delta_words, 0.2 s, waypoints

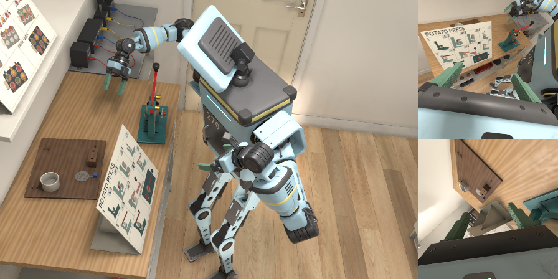R -301 1316 1623, -19 68 -71, 55 67 50, 86. L 127 1089 1039, -55 63 55, 68 -5 73, 110. Base. Camera 1533, 7 70 72, 100 -10 0

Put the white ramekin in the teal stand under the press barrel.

R left 48 down 23 near 55 tipnear 3 ccw 13 tipleft 12 L up 1 tipleft 1 B501500500
